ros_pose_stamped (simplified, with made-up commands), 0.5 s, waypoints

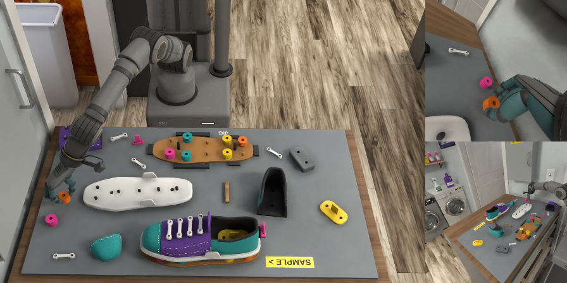R 592 -267 911, 0 0 -100, 56 -83 0, 21, tips 12 22 104, 18 55 106, 4 55 105. Base. Camera 1359 125 1997, -67 0 -75, -1 100 1
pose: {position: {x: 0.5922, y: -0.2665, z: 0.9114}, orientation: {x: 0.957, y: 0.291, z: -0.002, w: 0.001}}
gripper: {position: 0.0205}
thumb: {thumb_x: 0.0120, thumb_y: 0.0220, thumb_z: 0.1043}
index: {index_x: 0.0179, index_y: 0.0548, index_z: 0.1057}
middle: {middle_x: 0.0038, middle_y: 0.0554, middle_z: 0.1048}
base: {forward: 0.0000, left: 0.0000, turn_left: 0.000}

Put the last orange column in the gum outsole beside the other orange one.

pose: {position: {x: 0.5419, y: -0.1283, z: 0.9385}, orientation: {x: 0.936, y: 0.352, z: 0.000, w: -0.001}}
gripper: {position: 0.0048}
thumb: {thumb_x: 0.0149, thumb_y: 0.0414, thumb_z: 0.0983}
index: {index_x: 0.0167, index_y: 0.0402, index_z: 0.1006}
middle: {middle_x: 0.0037, middle_y: 0.0498, middle_z: 0.1028}
